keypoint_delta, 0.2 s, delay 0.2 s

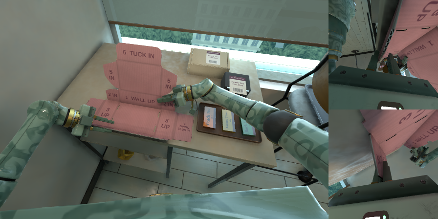R -19 529 424, -92 40 7, -20 -30 -93, 3. L -223 528 284, 76 65 11, 19 -37 91, 26. Base. Camera 584, 0 82 57, 100 0 0

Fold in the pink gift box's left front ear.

R500501500499499496501502504 L499482493431548536432548535 B500500500
